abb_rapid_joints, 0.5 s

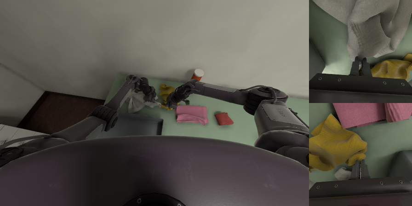R joints 60 36 -97 79 -44 -4 45, 482 -97 60, 7 37 -93, -99 15 -1, 3. L joints 37 0 -24 42 -66 -54 -23, 522 4 56, -7 -32 -95, 97 -26 1, 7. Torso joints 871. Base. Head 0 62. Camera 121 -1 782, 47 0 -88, 0 -100 0
T_ROB_R: MoveAbsJ [59.8,36.0,-96.7,79.5,-43.5,-4.4,44.8], vmax, fine, tool0;
T_ROB_R: g_MoveTo 2.9;
T_ROB_L: MoveAbsJ [36.8,-0.4,-24.0,42.0,-66.3,-53.8,-22.7], vmax, fine, tool0;
T_ROB_L: g_MoveTo 6.5;
Set_torso [870.8];
Set_base [0.0,0.0,0.0];
Set_head [0.0,62.0];

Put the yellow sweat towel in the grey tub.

T_ROB_R: MoveAbsJ [61.7,36.4,-97.7,80.8,-44.2,-4.2,47.8], vmax, fine, tool0;
T_ROB_R: g_MoveTo 0.4;
T_ROB_L: MoveAbsJ [34.5,0.9,-21.7,47.9,-70.3,-55.6,-16.9], vmax, fine, tool0;
T_ROB_L: g_MoveTo 0.3;
